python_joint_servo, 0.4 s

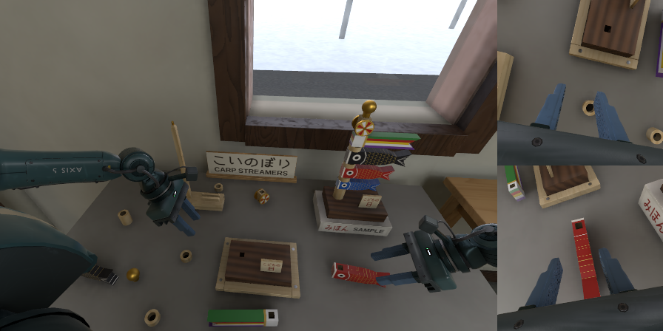R joints 78 39 -112 74 -34 53 -100, 477 -122 72, -18 71 -68, 97 24 0, 48. L joints 56 85 -80 114 -84 51 -47, 372 323 108, 15 -39 -91, -94 -35 -1, 38. Torso joints 404. Base. Camera 106 37 593, 70 34 -63, 43 -90 0
right.servo_j([1.363, 0.675, -1.958, 1.286, -0.600, 0.929, -1.749])
right.gripper.move(0.048)
left.servo_j([0.981, 1.477, -1.402, 1.998, -1.474, 0.885, -0.820])
left.gripper.move(0.038)
torso.move(0.404)
base.move(0.000, 0.000, 0.000)

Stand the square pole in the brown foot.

left.servo_j([0.913, 1.471, -1.370, 1.528, -0.860, 0.950, -1.552])
